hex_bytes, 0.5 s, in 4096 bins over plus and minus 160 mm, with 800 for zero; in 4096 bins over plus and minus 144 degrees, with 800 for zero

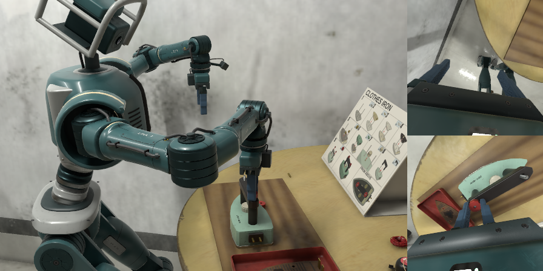R 104 542 1042, 0 100 0, 24 0 97, 24. L -22 458 1538, 0 100 1, 10 1 -99, 110. Base. Camera 1467, -1 35 94, 100 4 0

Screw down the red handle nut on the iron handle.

7FE7FD803802800B6DFFF800800800800800800000800800800
